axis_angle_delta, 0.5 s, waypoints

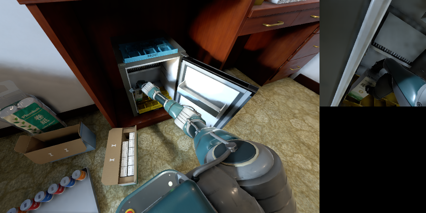R 762 -253 302, 37 10 -92, 91 -26 33, 35, tips 16 21 124, 24 71 125, 7 71 125, -10 43 56, -22 42 51. Base. Head -32 52. Camera 117 -42 939, 52 -32 -79, -53 -85 0

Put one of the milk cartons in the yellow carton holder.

position: 0.0 0.1 -0.7; rotation: -0.31 -0.32 -0.90 0.1; gripper: 2.1; thumb: 0.4 3.9 -1.5; index: -0.2 -1.9 -0.5; middle: -0.1 -1.7 -0.6; ring: 0.0 0.0 0.0; little: 0.1 -0.1 0.1
base: 0.0 0.0 0.0
head: 0.1 0.0
